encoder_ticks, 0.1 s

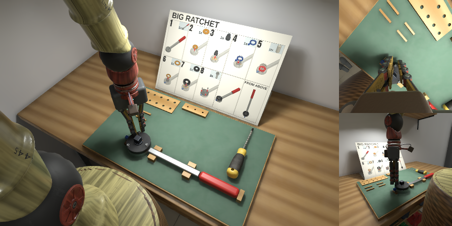R joints -16 -4 42 122 0 21 -31, 359 95 66, 0 0 -100, 74 -67 0, 14. Torso joints 258. Camera 18 -244 654, 56 35 -75, 47 -88 -6
1864,2001,2520,3430,2043,2289,1695,14,258

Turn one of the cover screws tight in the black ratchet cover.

1866,2002,2522,3431,2042,2287,1700,0,258
